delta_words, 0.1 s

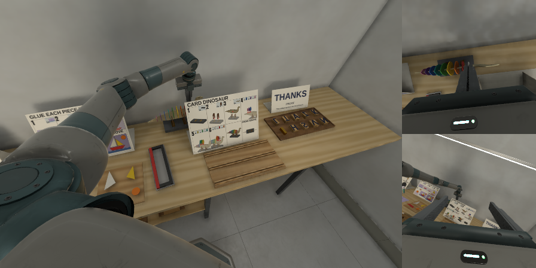R 476 129 60, -53 7 84, 82 -21 54, 128. L -74 579 761, -7 97 23, 96 0 30, 2. Base. Head 27 49. Camera 775, 0 76 65, 100 0 0

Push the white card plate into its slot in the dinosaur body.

R right 0 tipaway 0 L right 1 down 7 close 2 B500500500
